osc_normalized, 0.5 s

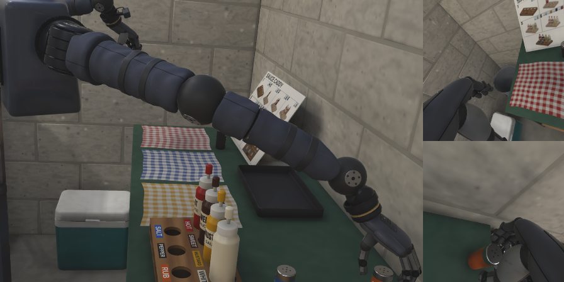R 538 -761 78, 0 0 -100, 64 -77 0, 57, tips 15 11 124, 21 83 126, 4 83 125, -13 84 122, -28 86 109. L 430 375 302, 0 0 -100, -94 -34 0, 96, tips 15 12 123, 21 -106 124, 4 -106 125, -13 -107 122, -28 -104 102. Base. Camera -205 -1251 605, 51 80 -33, 86 -51 9

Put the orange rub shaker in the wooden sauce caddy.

[-0.002, 0.002, -0.049, 0.000, 0.000, 0.000, -0.09, -0.001, 0.027, 0.000, 0.000, -0.026, 0.000, 0.000, -0.020, 0.000, 0.000, -0.024, 0.000, 0.000, -0.032, 0.000, 0.000, 0.000, 0.000, 0.000, 0.000, 0.000, -1.00, 0.000, 0.000, 0.000, 0.000, 0.000, 0.000, 0.000, 0.000, 0.000, 0.000, 0.000, 0.000, 0.000, 0.000, 0.000, 0.000, 0.000, 0.000]
